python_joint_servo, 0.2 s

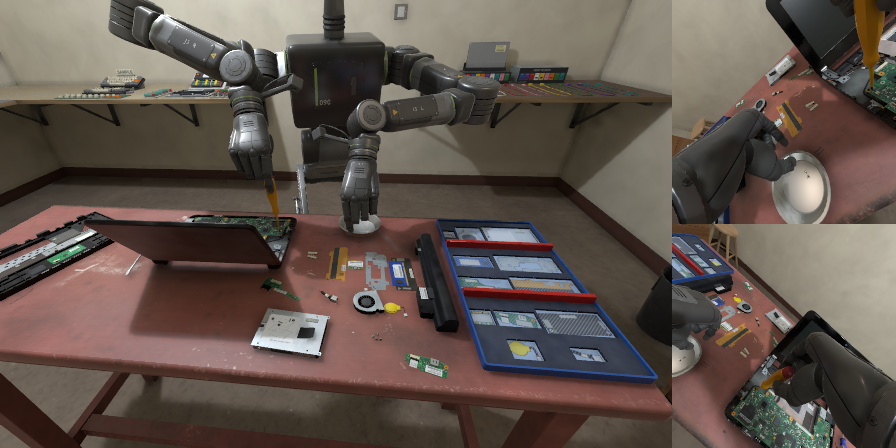R joints 140 51 -134 120 66 -50 82, 521 -214 140, 3 10 -100, 100 -4 3, 8, tips 15 30 124, 15 61 126, 7 45 63, -10 43 56, -22 41 51. L joints 91 16 -90 95 47 -70 65, 550 -48 42, 0 0 -100, -94 34 0, 9, tips 15 -30 125, 15 -64 126, 6 -43 75, -10 -40 66, -21 -39 60. Torso joints 174. Base. Camera 1098 -164 399, -83 12 -54, 16 99 -2
right.servo_j([2.446, 0.889, -2.343, 2.096, 1.159, -0.876, 1.423])
right.gripper.move(0.008)
right.move_thumb(0.015, 0.030, 0.124)
right.move_index(0.015, 0.061, 0.126)
right.move_middle(0.007, 0.045, 0.063)
right.move_ring(-0.010, 0.043, 0.056)
right.move_little(-0.022, 0.041, 0.051)
left.servo_j([1.580, 0.283, -1.567, 1.652, 0.828, -1.230, 1.133])
left.gripper.move(0.009)
left.move_thumb(0.015, -0.030, 0.125)
left.move_index(0.015, -0.064, 0.126)
left.move_middle(0.006, -0.043, 0.075)
left.move_ring(-0.010, -0.040, 0.066)
left.move_little(-0.021, -0.039, 0.060)
torso.move(0.174)
base.move(0.000, 0.000, 0.000)

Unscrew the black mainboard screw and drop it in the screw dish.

right.servo_j([2.337, 0.773, -2.193, 2.101, 1.128, -1.274, 1.915])
right.gripper.move(0.000)
right.move_thumb(0.016, 0.040, 0.121)
right.move_index(0.017, 0.051, 0.123)
left.servo_j([1.579, 0.285, -1.566, 1.654, 0.827, -1.228, 1.134])
left.move_thumb(0.015, -0.029, 0.124)
left.move_middle(0.006, -0.044, 0.074)
left.move_ring(-0.010, -0.039, 0.066)
left.move_little(-0.021, -0.039, 0.059)
